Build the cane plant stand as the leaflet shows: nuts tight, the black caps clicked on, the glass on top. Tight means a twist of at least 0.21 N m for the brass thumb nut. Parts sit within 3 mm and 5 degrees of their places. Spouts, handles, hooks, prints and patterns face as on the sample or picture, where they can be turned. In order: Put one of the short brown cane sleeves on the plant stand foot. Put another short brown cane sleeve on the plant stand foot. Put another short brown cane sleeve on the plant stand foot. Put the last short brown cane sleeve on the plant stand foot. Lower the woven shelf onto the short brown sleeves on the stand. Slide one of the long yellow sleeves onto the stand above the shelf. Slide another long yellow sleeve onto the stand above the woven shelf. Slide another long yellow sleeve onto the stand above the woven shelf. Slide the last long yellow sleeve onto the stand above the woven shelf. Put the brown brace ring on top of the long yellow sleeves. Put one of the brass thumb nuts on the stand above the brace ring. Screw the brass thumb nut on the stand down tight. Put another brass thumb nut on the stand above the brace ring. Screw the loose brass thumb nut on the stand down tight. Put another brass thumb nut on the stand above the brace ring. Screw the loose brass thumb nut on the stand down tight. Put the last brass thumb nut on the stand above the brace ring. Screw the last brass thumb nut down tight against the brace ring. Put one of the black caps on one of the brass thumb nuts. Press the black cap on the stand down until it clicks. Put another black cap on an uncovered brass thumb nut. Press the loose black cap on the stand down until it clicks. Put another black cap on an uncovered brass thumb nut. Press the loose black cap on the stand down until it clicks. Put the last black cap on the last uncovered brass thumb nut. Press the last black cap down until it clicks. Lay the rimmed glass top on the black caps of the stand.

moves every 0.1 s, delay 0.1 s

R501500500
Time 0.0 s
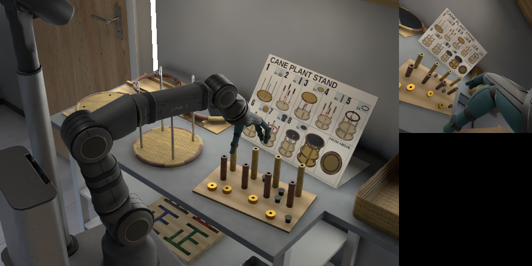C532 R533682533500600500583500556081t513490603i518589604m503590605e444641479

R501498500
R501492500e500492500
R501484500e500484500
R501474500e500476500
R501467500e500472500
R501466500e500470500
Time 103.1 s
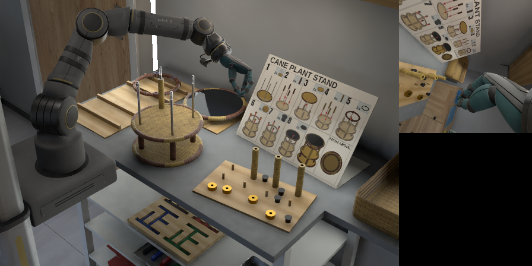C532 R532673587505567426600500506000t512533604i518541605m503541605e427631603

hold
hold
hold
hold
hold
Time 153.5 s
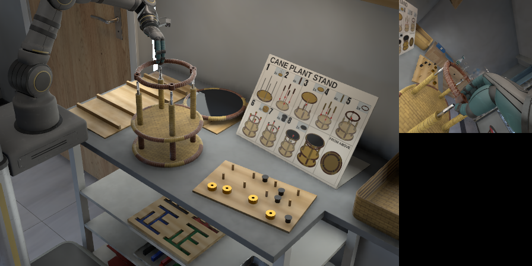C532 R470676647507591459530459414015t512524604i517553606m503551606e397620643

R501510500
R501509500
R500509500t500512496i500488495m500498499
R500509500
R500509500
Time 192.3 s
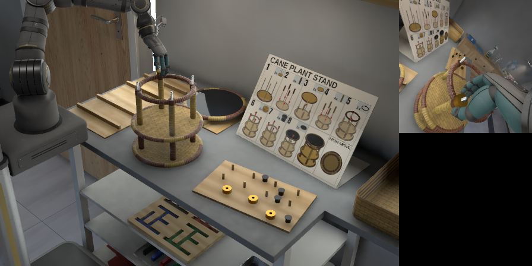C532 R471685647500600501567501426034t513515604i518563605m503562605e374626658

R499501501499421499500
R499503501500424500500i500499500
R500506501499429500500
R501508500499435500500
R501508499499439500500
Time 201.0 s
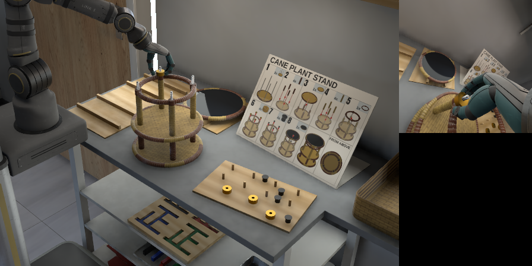C532 R470686647500600500598500519029t513517605i517560605m504558605e374610623

Ri500501500m500495500
Rt500506500m500501500
hold
Rt499505500
Rt499506500
Rt499507499i500501500
Rt499508499
Rt499506499
Rt500507498i500498500m500498499
Rt500510497i500495499m500497499
Rt500514496i500493499m500496499
R502501500500502500500i500495499
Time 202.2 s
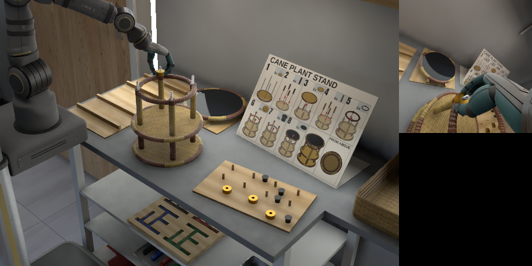C532 R470686647500600500598500519022t513523605i518559605m504557605e374610623

R502500500500515500500
R502500501500532500500e493505528
R502499500500548500500t501512497
R502499500500558499500m500496499e492520567
R502500499499563499500
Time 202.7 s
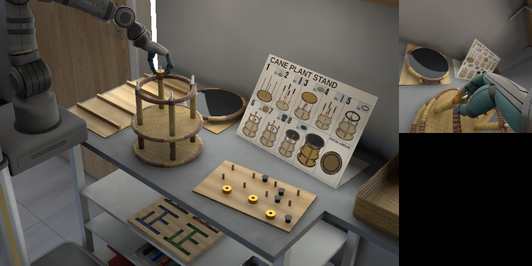C532 R470686647499600501599501489022t511524605i518559605m504557605e373611628

R502501499499565500500
R502502500499566500500t504513497
R501503500499565501500
R501503500499552500500t506513496m500498499
R501503500500534501500
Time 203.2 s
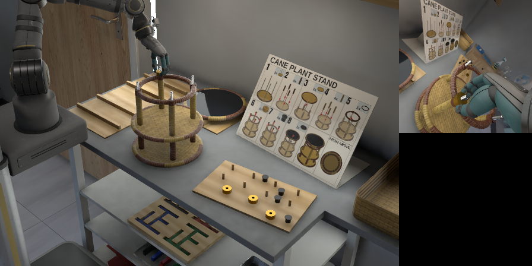C532 R470685647500600500554500416020t509523605i518558605m503555605e376626659

R502502500500517500500t508513496
Rt509513497
Ri499496499
hold
R503501500500501500500t509513497i499495499
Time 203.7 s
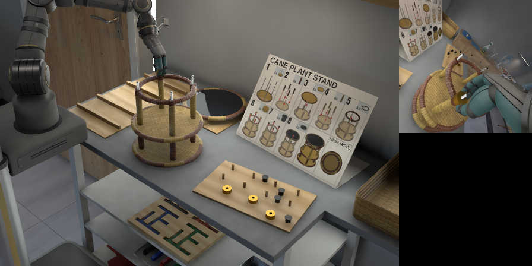C532 R470686647500600500541500409020t510524604i518558605m503555605e379629661

R502501500500514500500t509519494i499491498m500497499
R502500500500532500500t510523491i499489497m500495498
R502500500500548501500i499488497
R503501500500558501500t510522492m500496499
R503501499500549501500
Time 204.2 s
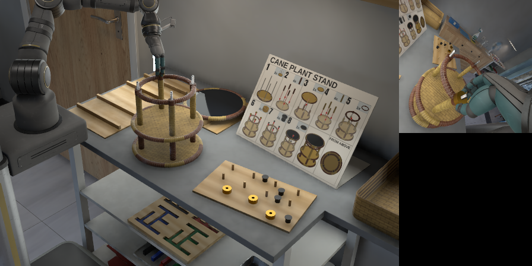C532 R470686647500600500512500401018t511525604i517559605m503554604e384633664

R502501499500533501500
hold
hold
hold
hold
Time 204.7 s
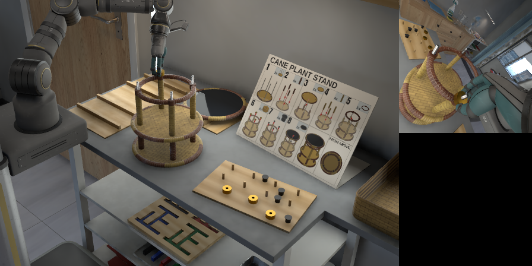C532 R470686647500600500477500403018t510525604i517559605m503554604e395640666

Rt510520493i499489497m500497499
R502500498500498500500t505509498i500495499m500499500
R502500498500482500500t500499500i500501500m500501500e484489498
R502500497500463500500
R501501498500446500500t501499500i500502500m500502500
R501500498500437500500t501499500i500503500m500502500
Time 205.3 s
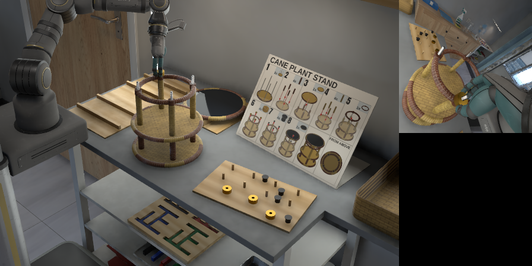C532 R470686647500600501504501400024t509522605i517560605m503556605e389636665

R500501499499434500500t501498500i500504500m500504500e450459469
R500501499499436500500t501494499i500504500m500505500
R500502500499452500500t502494499
Rt502496499i500500501m501503500
Rt501499500i500498500
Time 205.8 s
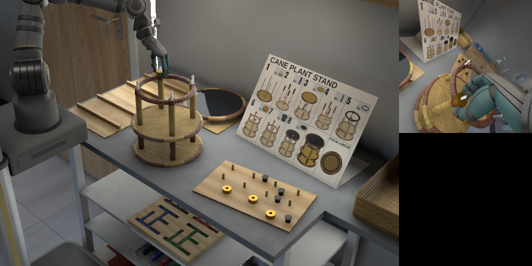C532 R470686646499600500569500428035t512515604i518564605m503562605e374623654

R501500501i500498500
hold
hold
Rt501502500i500498500m500498500
Rt501505500i500496500m500496500
Ri500496500
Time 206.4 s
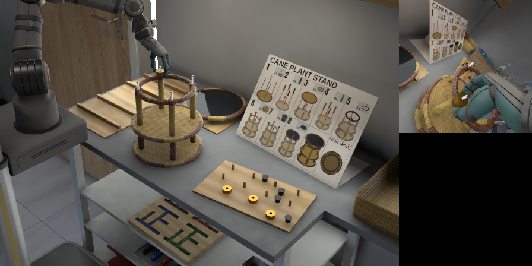C532 R470686647500600500572500430033t512516604i517562605m504562605e374622653

Ri500496500m500496500
Rt500503500i500496500m500496500
Rt500503500i501500500m500496500
Rt500501500i500501500m500496500
Ri500499500m500501500
Rt500504499i500495499m500500499
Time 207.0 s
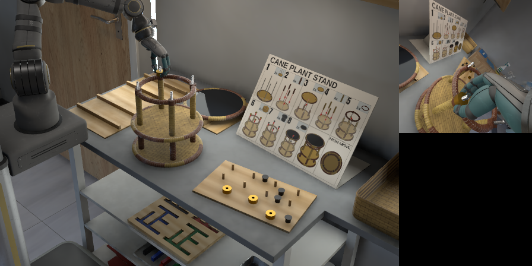C532 R470686647500600500572500430024t513520604i518558605m504556605e374622653

Rt500507499i500494499m500498499
R501500500500503500500t500505499i500496499
R501499500500521500500m500498500
R501499500500538500500t500505499i499496499
R501500500500538500500t500506499i499495499
R500501500500526500500t501506499
Rt503507499i500494499m500497499
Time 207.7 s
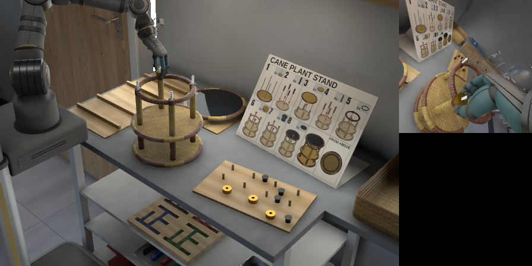C532 R470686647500600500547500412022t511522604i518557605m504556605e379629661

hold
R500500500500502500500t504508498
Rt504509498i499493498m500497499
Rt504510498
R501500500500503500500t504512497i499491498m500496499
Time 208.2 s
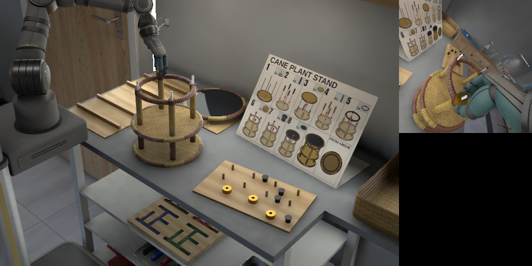C532 R470686647500600500541500409021t511522604i518557605m503555605e379629662

R501500500500518500500t505519494i499487496m500493498
R500500501500536500500t505520494i499486496
R500500501500552500500t505521493i499485495m500493497
R501500501500557500500t507521493
R500500500500545501500
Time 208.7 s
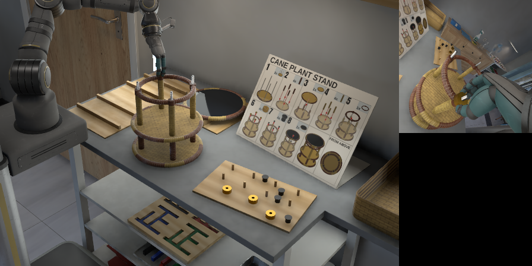C532 R470686647500600500515500401019t509523604i519556605m503554605e385634665

R500500500
Rt513520493i498485495
hold
hold
Rt514520493
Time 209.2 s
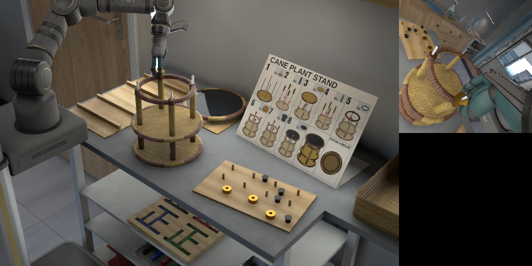C532 R470686647500600500477500403018t507524603i519556605m503554604e396640666

R501500500t511515496i498488497m501495499
Rt502505499i500496499m501500500
R503497500t498499500i501500500m500503501
R503488499t498498500i501501500m499503500
R502477499t499498500i500501500m499503500
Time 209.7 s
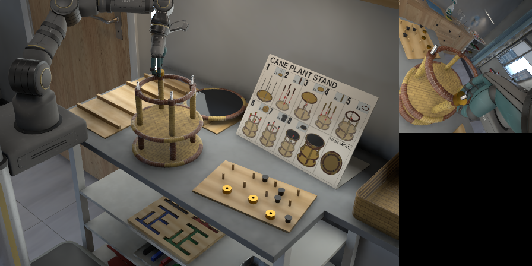C532 R470686647499600500476500403020t507523604i519558606m503554605e396640666

R501470499t500497500i500501500m500503500
R500469500t501494500i500505499m500506500
R500477500t503491500i499508499m500510500
Rt504492501i499506500m501508501
Rt504495500
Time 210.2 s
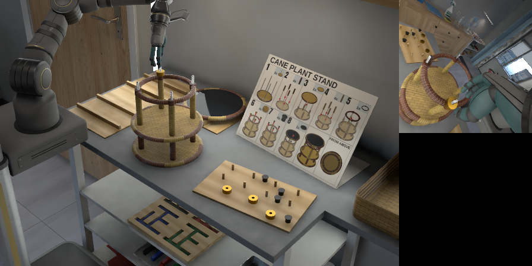C532 R470676647500600500476500403038t509514604i519565605m503564605e396638664

Rt503498500m501502500
Rt502499500m500501500
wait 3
R501500499
R501500498
hold
hold
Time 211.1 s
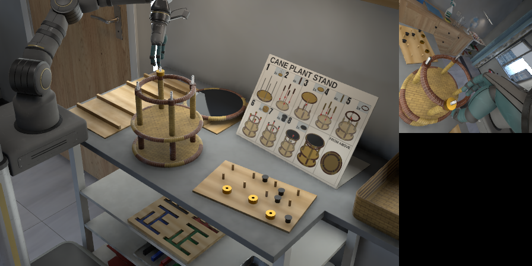C532 R470675647499600500476500403042t512512604i518566606m503566605e397638664

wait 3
R499499501501498501500
R497497503502495503500
R494494506505490505500
R491491508507485508500
R488489510509479511500
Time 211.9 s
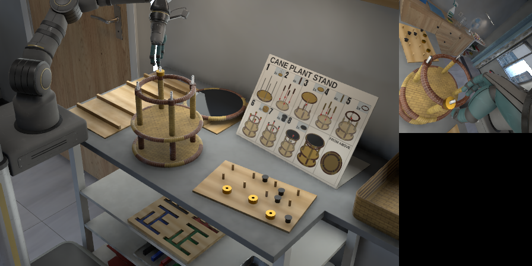C532 R469675648496600503481502402042t513512604i518566606m503566605e395636663

R484486512511473514500e487483490
R481484513513467517500e485481488
R477482514515462519500e483480486
R474480514517457521500e482478483
R471479513518451523500e481476480
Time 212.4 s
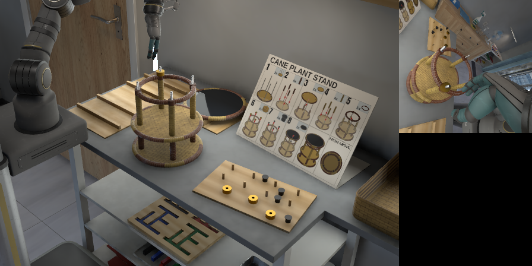C532 R462669653474596512518517403042t513512604i518566606m503566605e389629659

R468478511520446524500e480475476
R466478508521441524500e480474472
R465478505522436524500e481475468
R465479501523432524500e483476464
R466481497524428523500e486478462
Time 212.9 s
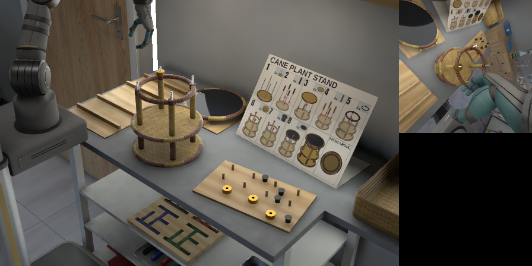C532 R449661656443582506562548437042t513512604i518566606m503566605e383621651

R468484494525426522500e490479459
R471488491526423521500e493481457
R475492489527422519500e497484456
R479496489528421517500e501487456
R482500489530421516500e505490456
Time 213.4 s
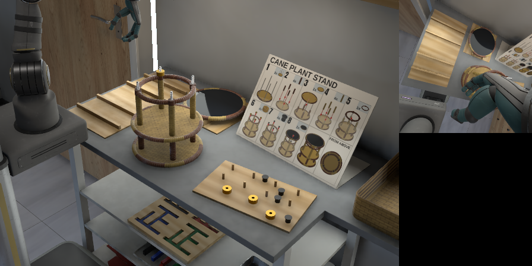C532 R436655653437567462558574534042t513512604i518566606m503566605e379612632

R486504490531422514500e509493457
R489508492531424513500e512495459
R492511495532427511500e515498461
R493513498532431509500e517500464
R494515502533435508500e519502467
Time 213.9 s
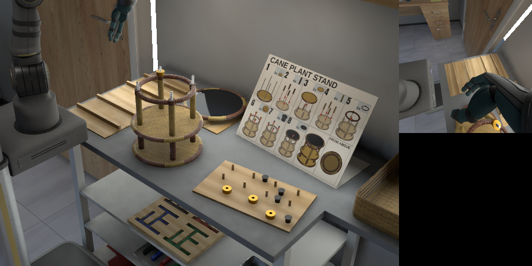C532 R432657649474579445482552584042t513512604i518566606m503566605e383610617

R494516504532439508500e520504470
R494516506531444507500e521506474
R494516508529449506500e521507477
R494515509527455506500e519507481
R495513509524461505500e518507484
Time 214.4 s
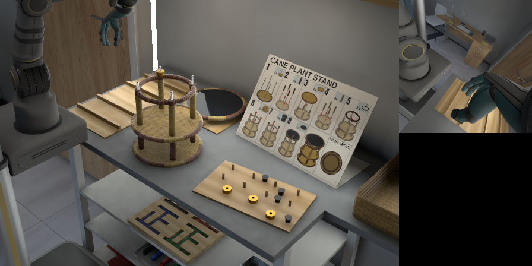C532 R431663651498595468425519563042t513512604i518566606m503566605e389612608

R495511508521468504500e515506487
R496509507517474503500e513505490
R496507506514481503500e509504493
R497504505509487502500
hold
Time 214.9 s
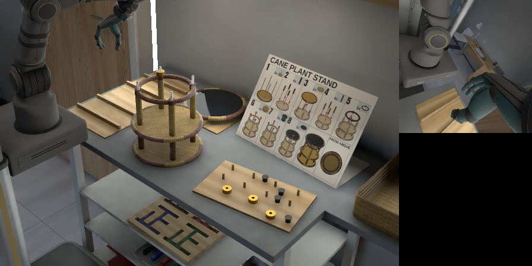C532 R429668655501600497404501527042t513512604i518566606m503566605e395614603

hold
R500501500501499500500
R501500500
R501500500
hold
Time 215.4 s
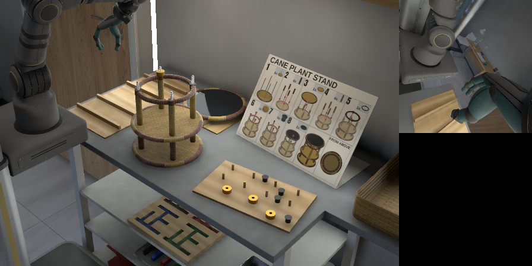C532 R428668656500600500403500523042t513512604i518566606m503566605e395614603

hold
B500497500
B500490500
B500481500
B500472500
B500464500
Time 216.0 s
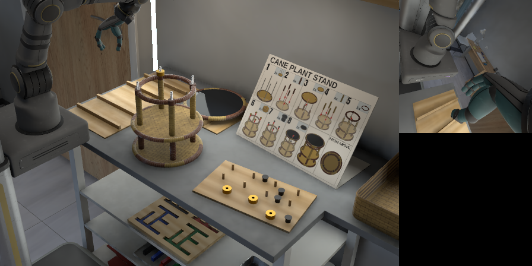C532 R431668654500600500403500523042t513512604i518566606m503566605e398614600

B500456501
B500448501
B500442500
B500437500
B500432501
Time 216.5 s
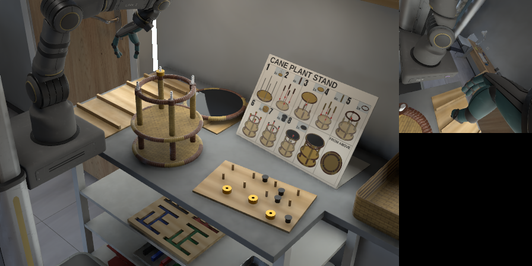C532 R450668636500600500403500523042t513512604i518566606m503566605e419614581

B500428501
B500425500
B500424500
B500424501
B500424501
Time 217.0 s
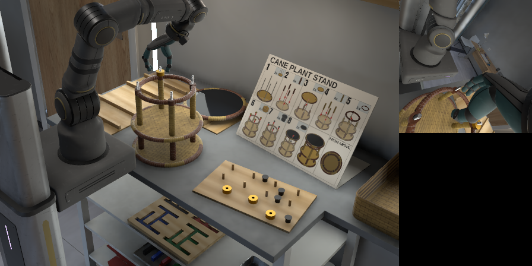C532 R477668611500600500403500522042t513512604i518566606m503566605e447614555

B500426501
B500428500
B500432500
B500437500
B500443501
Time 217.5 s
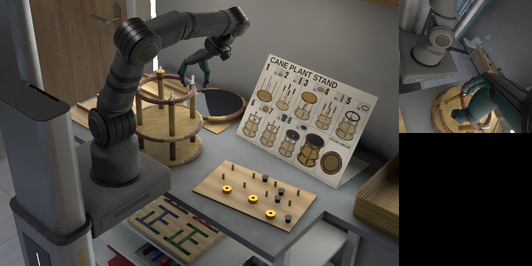C532 R504668586500600500403500522042t513512604i518566606m503566605e473614531

B500449501
B500456501
B500464500
B500472500
B500481500
